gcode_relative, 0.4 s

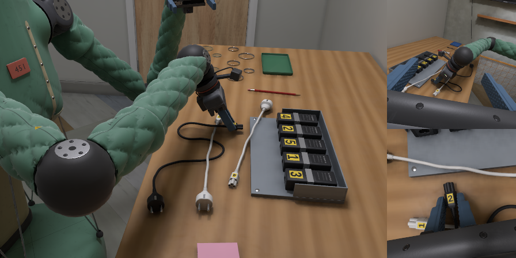R 726 47 27, 49 12 -86, 25 -97 0, 20. L 562 278 279, 47 -88 -7, -88 -47 -4, 110. Camera 853 -899 576, -20 83 -51, 97 24 1

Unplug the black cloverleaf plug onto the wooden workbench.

T1 G91 G1 X3.1 Y1.7 Z-10.8 A0.0 B0.0 C0.0 S0.4
